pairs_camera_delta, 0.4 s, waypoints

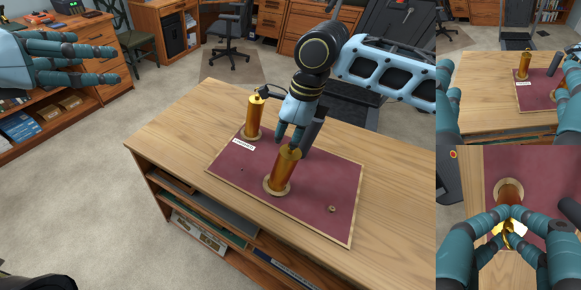R 169 -12 483, 0 67 74, 48 -65 59, 0, tips 19 -4 131, 19 9 131, -19 5 131, -19 -8 131. L -210 -144 319, 62 -34 70, 77 43 -47, 112, tips 19 66 131, 19 -66 131, -19 -66 131, -19 66 131. Camera 563, 0 -67 -74

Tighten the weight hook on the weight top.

R: position x=+14 y=-7 z=+6 rotation rx=+0.5 ry=+35.9 rz=+40.0 thumb thumb_x=+0 thumb_y=+1 thumb_z=-2 index index_x=+0 index_y=-4 index_z=-2 middle middle_x=+0 middle_y=-5 middle_z=-3 ring ring_x=+0 ring_y=+5 ring_z=-2 | L: position x=+0 y=+0 z=+0 rotation rx=+0.0 ry=-0.1 rz=+0.0
